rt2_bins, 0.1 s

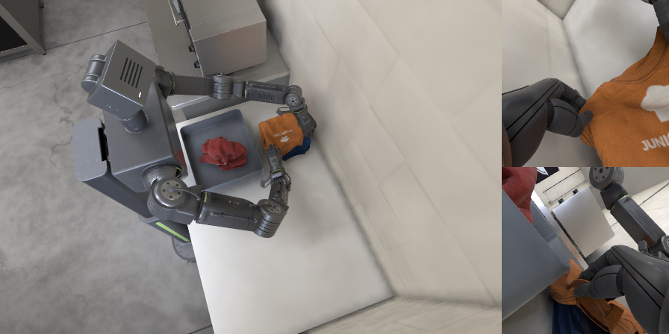R 464 27 65, 24 67 -70, -4 73 68, 2, tips 13 33 106, 18 47 107, 5 49 106, -10 48 102, -23 40 92. L 634 49 111, 18 14 -97, -22 97 10, 0, tips 17 -45 98, 17 -56 106, 4 -49 105, -11 -46 102, -23 -48 92. Base. Camera 252 -502 1208, 8 39 -92, 95 -32 -5

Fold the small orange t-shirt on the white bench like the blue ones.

0 129 128 133 121 133 122 255 128 128 128 128 128 128 128 128 128 128 128 128 128 128 128 128 128 128 128 128 128 255 128 128 128 128 128 128 128 128 128 128 128 128 128 128 128 128 128 128
